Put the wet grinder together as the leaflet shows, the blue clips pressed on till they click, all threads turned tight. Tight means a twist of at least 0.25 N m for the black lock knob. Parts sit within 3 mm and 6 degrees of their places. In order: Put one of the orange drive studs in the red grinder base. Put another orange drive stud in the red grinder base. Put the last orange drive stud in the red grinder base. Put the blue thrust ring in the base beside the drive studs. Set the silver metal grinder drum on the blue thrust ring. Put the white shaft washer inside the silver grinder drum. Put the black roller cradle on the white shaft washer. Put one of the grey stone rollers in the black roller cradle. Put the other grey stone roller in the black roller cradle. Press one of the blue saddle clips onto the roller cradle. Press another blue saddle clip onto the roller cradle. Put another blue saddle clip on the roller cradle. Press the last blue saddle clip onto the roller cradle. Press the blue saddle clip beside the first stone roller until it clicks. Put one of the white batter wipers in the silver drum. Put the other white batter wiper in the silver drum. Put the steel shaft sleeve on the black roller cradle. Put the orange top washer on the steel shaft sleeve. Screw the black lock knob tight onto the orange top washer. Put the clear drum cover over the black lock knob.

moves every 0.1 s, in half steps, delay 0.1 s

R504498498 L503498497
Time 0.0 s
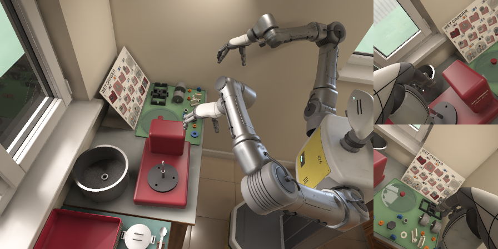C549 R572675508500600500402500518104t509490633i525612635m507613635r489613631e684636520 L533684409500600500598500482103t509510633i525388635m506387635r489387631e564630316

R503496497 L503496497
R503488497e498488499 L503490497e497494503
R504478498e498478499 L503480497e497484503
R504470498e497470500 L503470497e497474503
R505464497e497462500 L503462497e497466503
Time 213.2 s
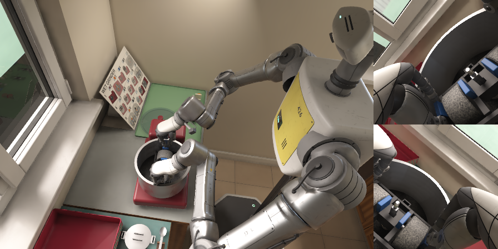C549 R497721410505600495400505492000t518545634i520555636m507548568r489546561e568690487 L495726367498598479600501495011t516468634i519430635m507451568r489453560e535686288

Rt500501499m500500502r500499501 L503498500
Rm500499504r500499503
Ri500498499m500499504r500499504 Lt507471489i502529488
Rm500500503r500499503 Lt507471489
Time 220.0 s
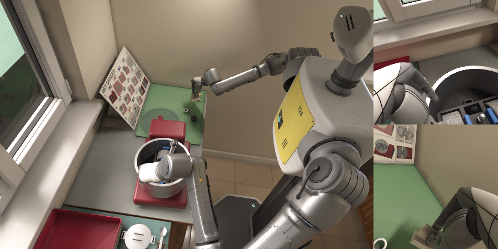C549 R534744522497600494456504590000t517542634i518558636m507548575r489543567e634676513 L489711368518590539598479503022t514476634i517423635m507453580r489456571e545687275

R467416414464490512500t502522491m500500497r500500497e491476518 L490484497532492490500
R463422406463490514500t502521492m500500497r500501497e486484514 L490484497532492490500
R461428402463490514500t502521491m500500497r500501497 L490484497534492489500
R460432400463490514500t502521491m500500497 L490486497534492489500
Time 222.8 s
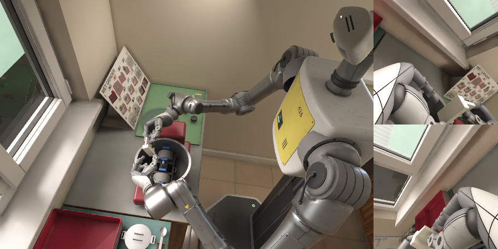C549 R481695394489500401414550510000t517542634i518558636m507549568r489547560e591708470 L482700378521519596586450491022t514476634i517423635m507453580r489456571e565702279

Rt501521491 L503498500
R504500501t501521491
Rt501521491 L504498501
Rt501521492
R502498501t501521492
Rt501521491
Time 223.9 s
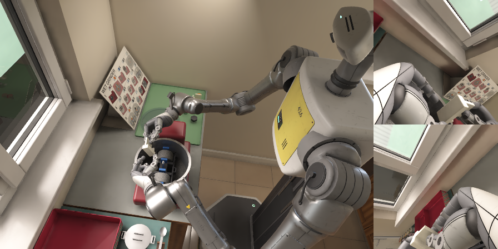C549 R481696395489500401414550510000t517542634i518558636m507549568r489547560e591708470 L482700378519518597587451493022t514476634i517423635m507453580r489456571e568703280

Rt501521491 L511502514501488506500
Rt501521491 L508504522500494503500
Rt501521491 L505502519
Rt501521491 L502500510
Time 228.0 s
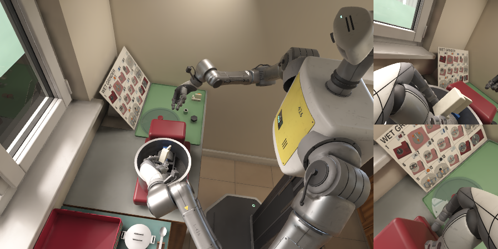C549 R507714464470559425451557565009t516533634i517568636m507547580r489543571e621689505 L495706380537559571586507449008t516467634i517433635m507452568r489453560e556688264

R550536604534520476500e520464529 L521510512487534536500t504470488
R548538603534520476500e516466525 L522510510487534536500t504470488
R548540603533520475500e509472520 L524510512485534534500t504470488
R548540603533522475500e505478517 L522510510484532536500t504470488
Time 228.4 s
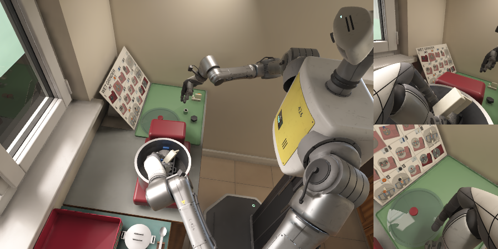C549 R517722487472579446470547583009t516533634i517568636m507547580r489543571e626681511 L499710382535575556567521429008t516467634i517433635m507452568r489453560e549682264

R548542600534520476500e502482514 L521510512485532537500t504470488
R548544600536520475500e497486510 L522512510487534536500t504470488
R548546600534522476500e492492507 L522514510485534534500t504470488
R546548599533522475500e486498504 L522516510485534534500t504470488
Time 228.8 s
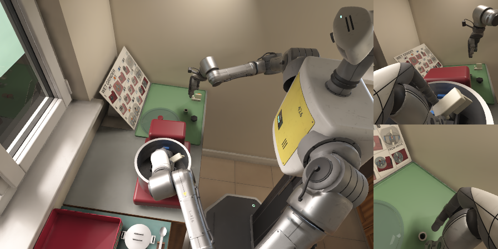C549 R527732509481593469490529595009t516533634i517568636m507547580r489543571e628677514 L503713384525588539541527413008t516467634i517433635m507452568r489453560e543679266

R546552596533520475500e482502501 L522516510487534536500t504470488
R542554591530518478500e481506498 L519518508488532534500t504470488
R538556580524514483500e484510495 L518520507488528531500t504470488
R529554557517510488500e486516492 L513526503490520522500t504470488
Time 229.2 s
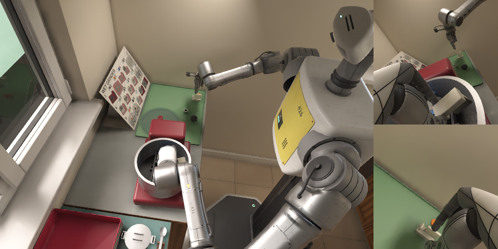C549 R537743531495600492507508599009t516533634i517568636m507547580r489543571e626676515 L506717386509596526512524404008t516467634i517433635m507452568r489453560e539676269

R516550528e487518487 L507530501496512512500t504471488
R507538508 L504528498t504471488
R501516498503500500500 L501514498t504471488
Lt504471488
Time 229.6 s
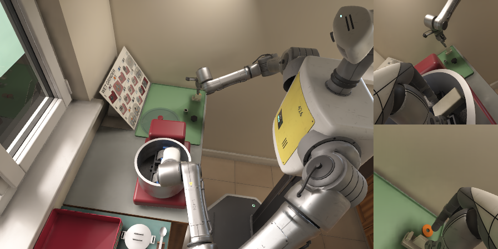C549 R541753539500600499512501599009t516533634i517568636m507547580r489543571e624679513 L507723387501598521500521402008t516467634i517433635m507452568r489453560e538677271

Lt504471489
L503498497t504471489
Lt504471489
Lt504471489
L501498496t504471488
Lt504471488
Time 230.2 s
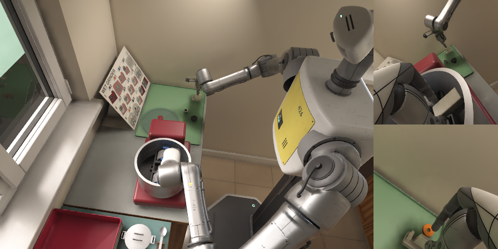C549 R541754539500600500512500599009t516533634i517568636m507547580r489543571e624680513 L508724387501598521500521402008t516467634i517433635m507452568r489453560e538678271

Lt504471489
Lt504471489
Lt504471489
L503500497t504471488
R501502496 L501502496501504498500t504471488
R501506496 L498504496501508496500t503471489
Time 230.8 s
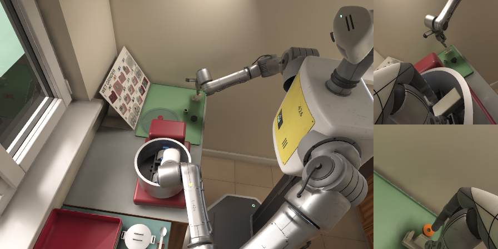C549 R541754539500600500512500599009t516533634i517568636m507547580r489543571e624680513 L507724386501598521500521402008t516467634i517433635m507452568r489453560e538677271

R501510498 L497506497501510496500t503471489
R501510498 L500506497501508496500t503471489
R503510497500498500500 L500504497t503471488
R503508497 L503502497501502498500t503471488
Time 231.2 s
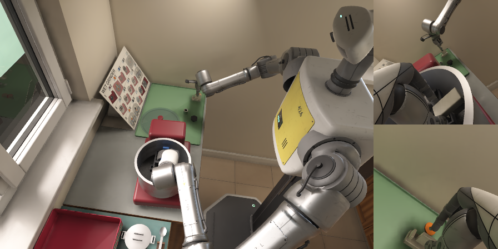C549 R540757539500600500512500599009t516533634i517568636m507547580r489543571e623681512 L507726386506598521495521402008t516467634i517433635m507452568r489453560e535675271

R503508497 L503502497t503471489
R501510498 L503502497t503471489
R501510498 L500502497t503471489
R501510498 Lt503471488
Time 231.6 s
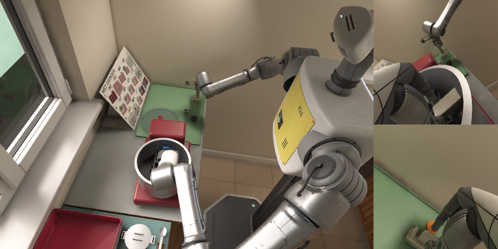C549 R541759539501600500511500599009t516533634i517568636m507547580r489543571e623682511 L507727386506597521494522403008t516467634i517433635m507452568r489453560e535675271

R501508498 L498500496t503471488
R501508498 L497500495t503471489
R501508498 L498500493499500502500t503471489
R503506497 L502502494496500505500t503471489
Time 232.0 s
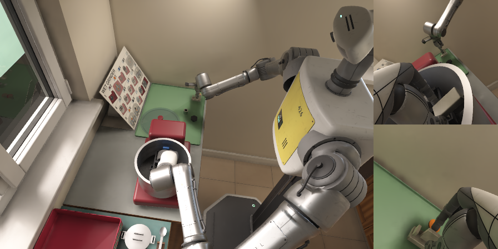C549 R540761539501600500511500599009t516533634i517568636m507547580r489543571e622683510 L506727386506598521494522403008t516467634i517433635m507452568r489453560e535674271

R503502497 L507504498492502509500t503471489
L510506500489502514500t503471489
R501498498 L512506504486502517500t503471489
L512506504486502517500t503471489
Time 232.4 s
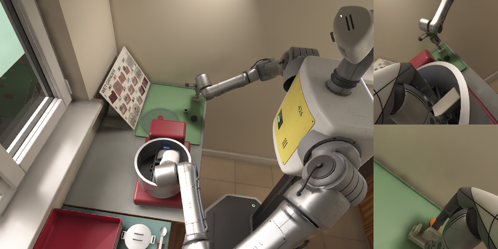C549 R541762539501600500511500599009t516533634i517568636m507547580r489543571e622683510 L507728386499599515492515402008t516467634i517433635m507452568r489453560e535675272

L511506506487502516500t503471489
L511508506489502514500t503471489
L508508506490500512500t503471489
L506506505492496509500t503471488
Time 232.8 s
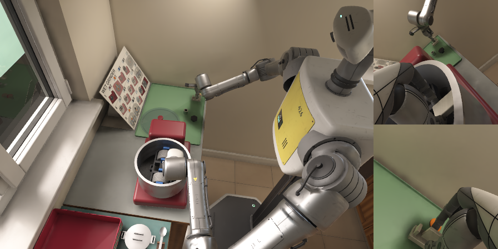C549 R540762539501600500511500599009t516533634i517568636m507547580r489543571e622683510 L508730387488599506489505401008t516467634i517433635m507452568r489453560e535678275

L505506507495494506500t503471488
L505506504496496505500t503471489
L504504501499498502500t503470489
Lt503470489
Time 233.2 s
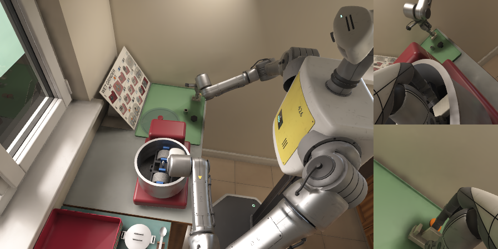C549 R540762539500600500511500599009t516533634i517568636m507547580r489543571e622683510 L509732388484599502492501400008t516468634i517434635m507452568r489453560e537681278

L501500498t503470488
Lt503470488
Lt503469488
Lt503470489
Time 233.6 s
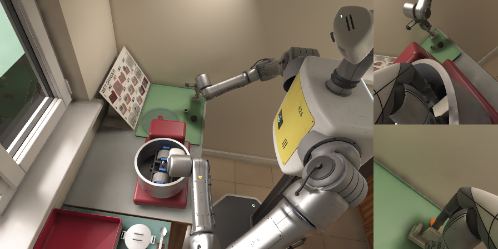C549 R540762539500600500511500599009t516533634i517568636m507547580r489543571e622683510 L509732388484599502492501400008t516468634i517434635m507452568r489453560e537682278

Rt500502500i500497500 Lt502483495i503517494
Rt500504500i500495500 Lt500498500i500502500
Ri500495500 Lt500501500i500499500
Rt501503500i501494500
Rt501503500i501494500 Lt500500499i500500499
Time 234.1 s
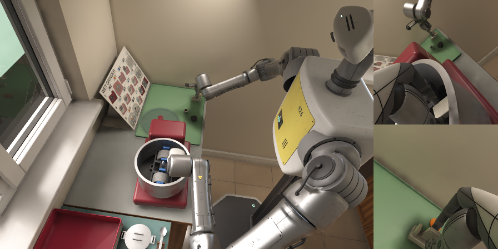C549 R540762539500600500511500599003t516536634i517563636m507547580r489543571e622683510 L509732388484599502492501400012t515470634i517432636m507452568r489453560e537682278

Ri501494500 Li500499500
Rt501503501i501494500 L503490497t500503500i500496500
Rt500501501i500498500 L503472497t499507500i500491500m500502504r500502505
R503492497t500507498i501491497m500500499 L500452497501498498500t499507500m500503505r500503507
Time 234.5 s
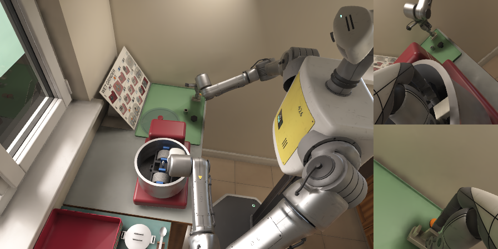C549 R540762539500600500511500599000t517539635i518558636m507547580r489543571e622683510 L509731388484599502492501400015t515472634i517429635m507452568r489453560e537681278

R503478497t502516494i503484493m500500496r500500497 L497438497502494494500t500503500m499502508r500503507
R499456494499500502500t503524490i504479490e505480517 L492436494507486485500m499500507r500501506
R496430486497498503500t503525489i503483491m500500496r500500497e510470523 L486448489510476475500m500499506
R488414464492494507500t503524490m500500497r500500497e512470523 L481462485514470467500
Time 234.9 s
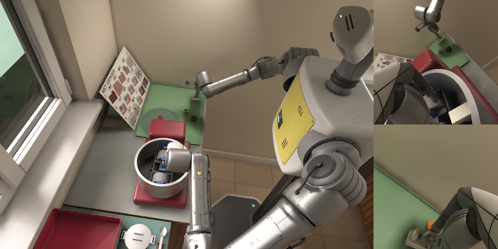C549 R540756539500600500511500599000t517539634i519555636m507547577r489544568e623681511 L508719387491599505500505400022t514477634i517423635m507454577r489456569e534677276

R477412436486490511500t502521491i503480490m500500497r500500497e513478516 L478470482515468466500m500499502r500500501
R471420412477486515500t502519493i504478490m500500497r500500497e514484508 L477472481516466467500
R467426404471482520500t502519493m500500497r500501497e512490504 L477474481515466469500
R464432401467480522500t502519493m500500497r500501497e509496502 L477476481514468467500
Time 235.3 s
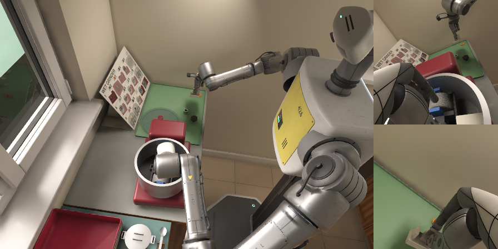C549 R535739524491599488502513599000t517541633i519557636m507547573r489544564e627676515 L504712385513598516526512404022t514476634i517423635m507453580r489456571e535676272

R462436400467480522500t502520492m500500497r500501497e504502498 L477478481515468466500
R459438395468480523500t502520492m500501497r500501498e497506495 L477478481515468466500
R460442393468480523500t502520492 L475480480516468467500
R459444392467480522500t502520492r499502499 L475480480515468469500
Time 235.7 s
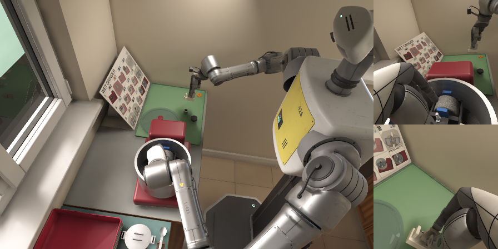C549 R526726502479591464485533593000t517541633i518557635m507548569r489545561e628676515 L499707382531590531550512414022t514476634i517423635m507453580r489456571e539676269

R459446392467480522500t502520492 L475480480514468467500
R457450391467480525500t502520492 L475480480515466466500
R459454392467480525500t502520492e475530480 L477482481515466466500
R457454391467480525500t502520492e469532478 L478482480514468467500
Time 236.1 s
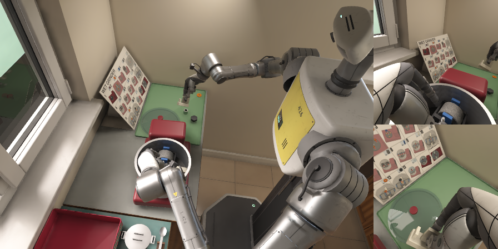C549 R517715480472576442466549580000t517541633i518557635m507548568r488547560e626681511 L494703379542576549571506430022t514476634i517423635m507453580r489456571e542678266

R455456390468480523500t502520492e464536471 L477482481515468469500
R455460387468480523500t502520492e459540465 L477482481515468469500
R454464385466480524500t502520492 L478484482515468466500
R454466385466480524500t502520492 L478484482515466466500
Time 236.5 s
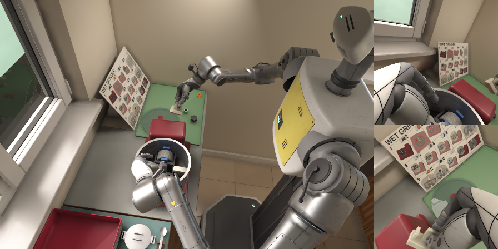C549 R507706456471557423447558562000t517541633i518557635m507548568r488547560e619688506 L489699376545559567585493449022t514476634i517423635m507453580r489456571e547680264

R454470385468482523500t502520492 L477484484515466466500
R452472384468482523500t502520492 L477482484515468469500
R452476381467480525500t502520492 L479482485515468469500
R452482381467480525500t502520492 L479484488515468466500
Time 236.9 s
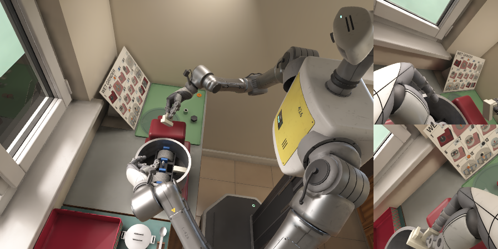C549 R497699432475533409431560540000t517541633i518557635m507548568r488547560e609698495 L483695373539540583592476468022t514476634i517423635m507453580r489456571e551683263

R452488381467482525500t502520492i504479490 L478484492515468466500
R452494384470484522500t502520492 L479484501514468470500
R456500392475486518500t502520492 L483486512511472473500
R464502411482490513500t502520492 L491492524509480479500
